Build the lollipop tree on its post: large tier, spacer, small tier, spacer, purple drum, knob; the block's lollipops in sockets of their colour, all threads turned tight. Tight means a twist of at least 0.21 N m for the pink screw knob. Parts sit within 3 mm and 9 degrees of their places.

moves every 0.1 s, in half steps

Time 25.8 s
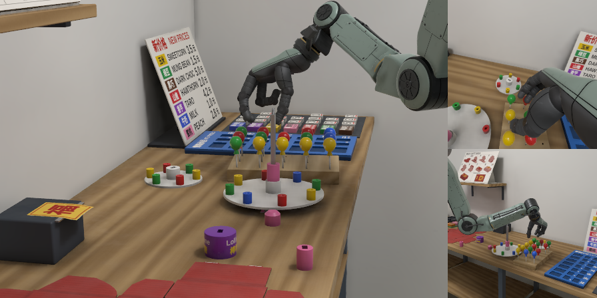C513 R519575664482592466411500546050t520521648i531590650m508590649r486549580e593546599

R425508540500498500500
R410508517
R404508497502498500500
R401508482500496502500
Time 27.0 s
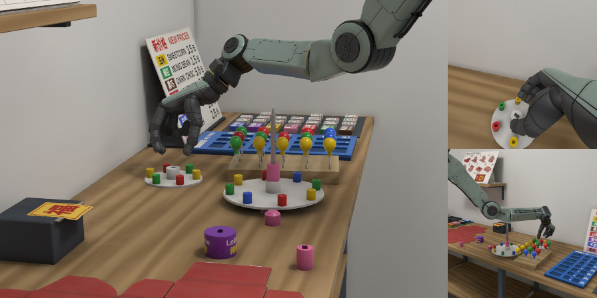C513 R469593663484591463409500541050t520521648i531590650m508591649r486549580e566531613

R498518496
hold
R500500498500500500500
hold
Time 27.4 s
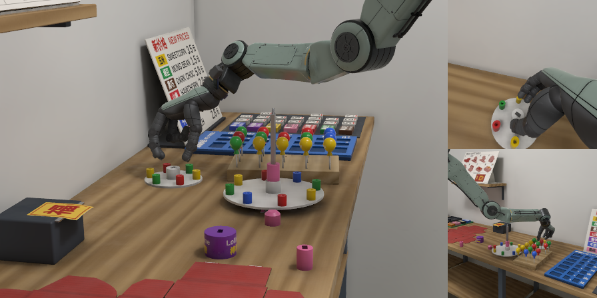C513 R468595662483591463409500541050t520521649i531590650m508591649r486549580e565531613

R502502500t500502500i500499500m500499500
R502510498t500505500i500495500m500495500
R500520498t500508500i500492500m500492500
R500530498t500511500i500489500m500490500
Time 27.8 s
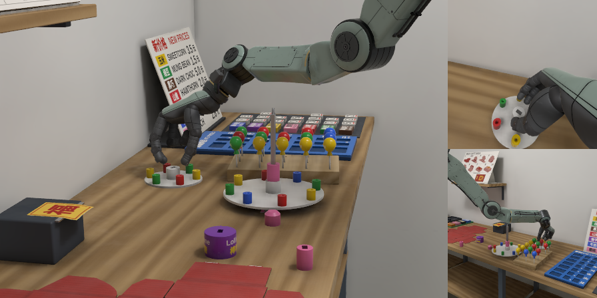C513 R469598662483591463409500541039t520527649i531585650m508585650r486549580e565531613

R500534500t500511500i500490500m500490500
R500528500t500503500i500495500m500496500
R500518500t499498500i500499500
R500512498t500509498i499496499m500497499r500500498
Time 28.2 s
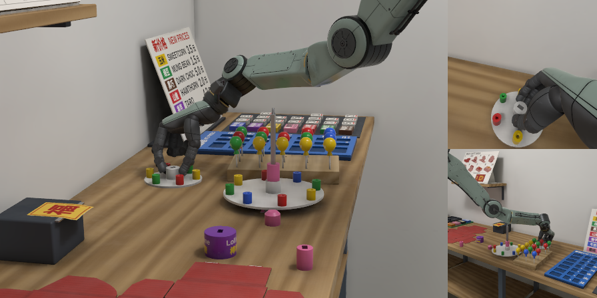C513 R469604662483591463409500541029t520531649i531578650m508579650r486549580e564529614

Rt502521494i498491497m500491497r500500496
Rt503527491i498487496m500488495
Rt502523492r500500496
Rt502523493i499487496m499488496r500500497
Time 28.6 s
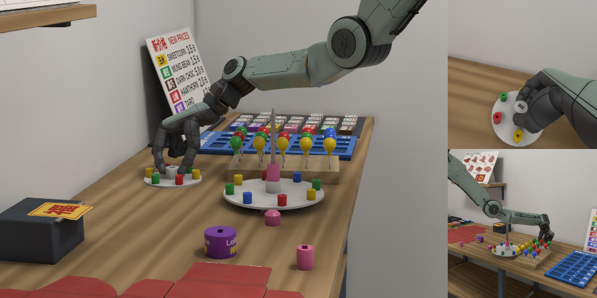C513 R469604662483591463409500541024t520535648i531577650m508578649r486549575e564529614

Rt502521493m499489496r500500497
Rt502521494i498488497r500501497
Rt501519494i498489497m500491496r500501497
R500494500t501518495i498490497m500491497r500501497
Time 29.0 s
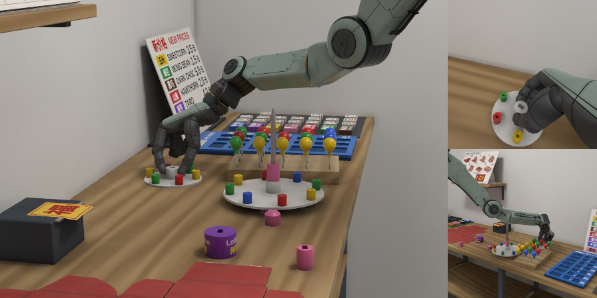C513 R469604662483591463409500541024t520534648i531577650m508577649r486550571e564529614

R500488500t501517495m500492497r500501497
R500478500t501516496i499491498r500501497
R500468500r500501498
R500464500t501515496m500493498r500501499
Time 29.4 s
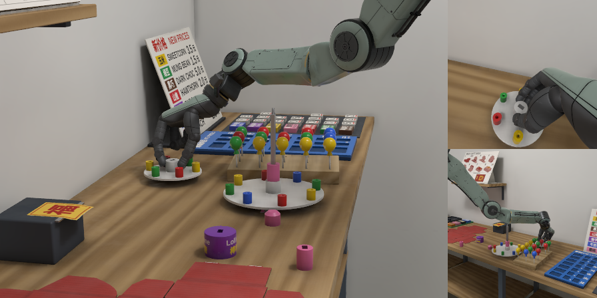C513 R469598662483592463409500541024t519534648i531577650m508577649r486551568e565531613

R500466500i499492498r500501499
R500480500498500500500t501514497
Rt501513497i499493498m500494498
hold
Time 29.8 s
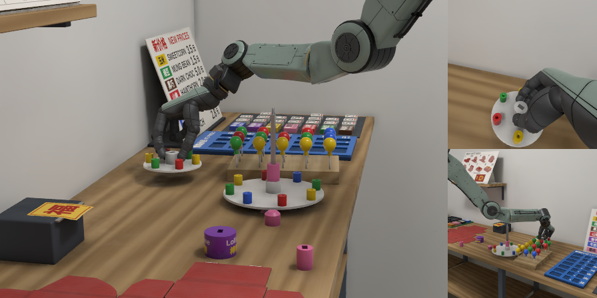C513 R469595662483591463409500541025t519533648i531577650m508577650r486552567e566531613

Rt501512497i499494498m500495498
R502496500t501511497
R502482500
R500464500
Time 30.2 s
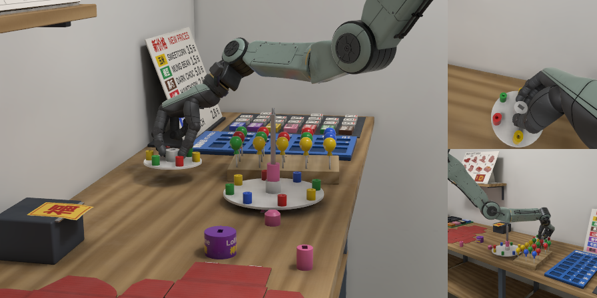C513 R469592662483591463409500541025t519533648i531576650m508577649r486552567e566531612

R500442500t501513497
R500426500t502514497i499493498m500494498
R500420500
R498426500
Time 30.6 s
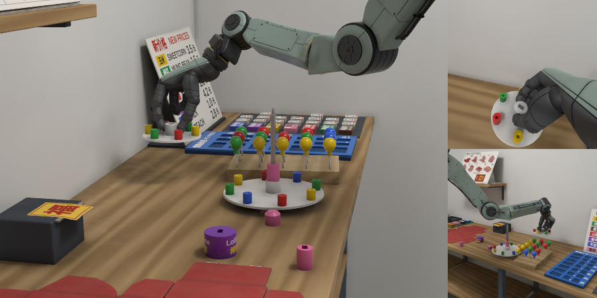C513 R469576662483591463409500541025t520533648i531576650m508577649r486552567e566532612

R498446500
R500466500
R500484500
hold
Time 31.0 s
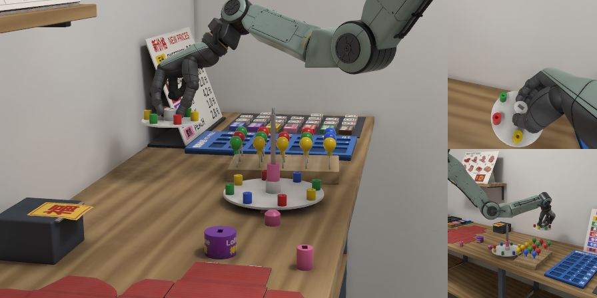C513 R469570662483591463409500541025t520533648i531576650m508577649r486552567e566531612

Rt501513497i498494498
Rt501512497
Rm500495498 B499500500
Rt501513497 B493500500
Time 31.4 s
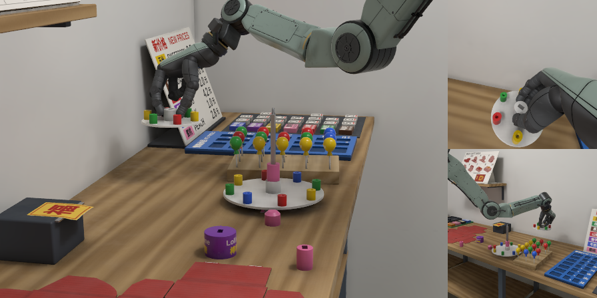C513 R469570662483591463409500541025t520533648i530577650m508577649r486552567e566531612

B482500500
B469500500
Rt501514496i499493498m500494497 B459500500
B452500500
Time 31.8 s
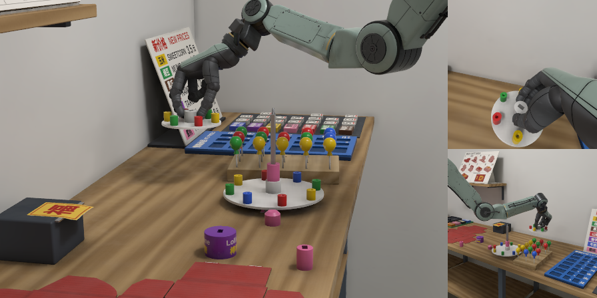C513 R483570657483591463409500541025t520534648i530577650m508577649r486552567e578531609

B448500500
R500500500t501515496i499492498m499493498 B448500500
Rt501516496i499491498m499492498 B451500500
Rt501517496 B457500500
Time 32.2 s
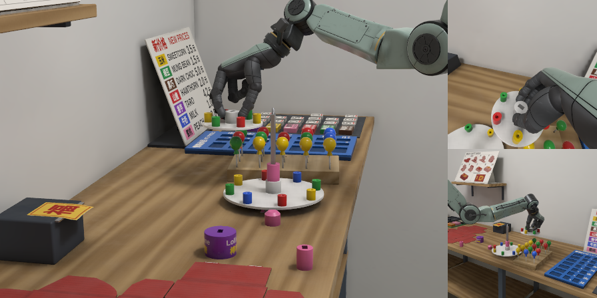C513 R505570651483591463409500541024t520534648i531577650m507577649r486552567e600531602

Rm500492497 B466500500
Rt501516496m500493497 B478500500
R494502502500500498500t501513497i499493498m500494498
Rt501512497m500495498
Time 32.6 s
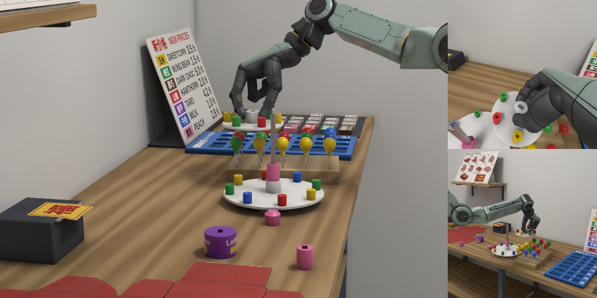C513 R513569648483591463409500541024t520533649i531577650m508577650r486552567e610531599

Rt501511497i499494498
hold
R506496498t501511497
Rt501512497
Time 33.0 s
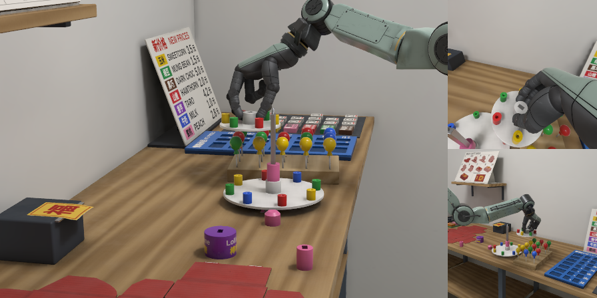C513 R513570649484591463409500541025t520533648i531577650m508577649r486552567e609531599

Rt501513497
Rt501514497i499493498m500494498
hold
hold
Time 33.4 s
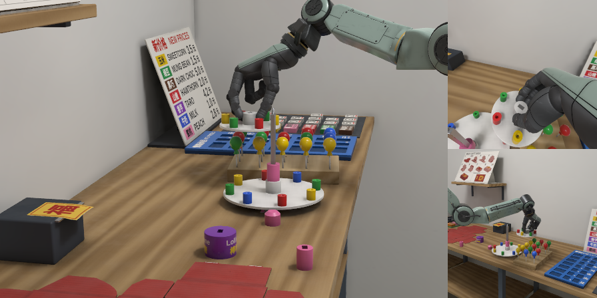C513 R512570649484591463409501541025t520533649i531577650m508577650r486552567e609531599

R502484498
R502470496500496500500
R503452488500488500500
R506438478500482500500t501512497i499494498m500495498
